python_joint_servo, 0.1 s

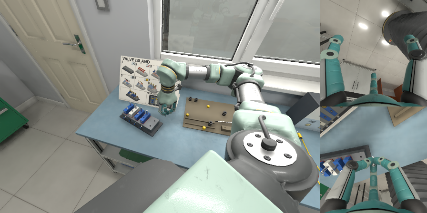R joints 72 66 -75 118 -134 112 37, 411 -341 903, 0 0 -100, -92 39 0, 0, tips 0 -7 146, 5 3 146, -9 5 146. L joints -12 121 28 132 -88 96 -69, 310 329 1097, 0 0 -100, 0 -100 0, 142, tips 0 82 147, 71 -41 147, -71 -41 147. Torso joints 356. Base. Head -38 46. Camera 88 -50 1392, 55 -43 -72, -61 -79 0
right.servo_j([1.257, 1.152, -1.303, 2.061, -2.335, 1.961, 0.645])
right.gripper.move(0.000)
right.move_thumb(0.000, -0.007, 0.146)
right.move_index(0.005, 0.003, 0.146)
right.move_middle(-0.009, 0.005, 0.146)
left.servo_j([-0.214, 2.105, 0.489, 2.297, -1.532, 1.669, -1.208])
left.gripper.move(0.142)
left.move_thumb(0.000, 0.082, 0.147)
left.move_index(0.071, -0.041, 0.147)
left.move_middle(-0.071, -0.041, 0.147)
torso.move(0.356)
base.move(0.000, 0.000, 0.000)
head.move(-0.659, 0.798)

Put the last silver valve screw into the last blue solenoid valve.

right.servo_j([1.301, 0.964, -1.327, 1.932, -2.383, 2.008, 0.683])
right.move_thumb(0.000, -0.001, 0.143)
right.move_index(-0.002, 0.001, 0.143)
right.move_middle(0.000, 0.001, 0.141)
left.servo_j([-0.212, 2.104, 0.488, 2.298, -1.531, 1.670, -1.208])
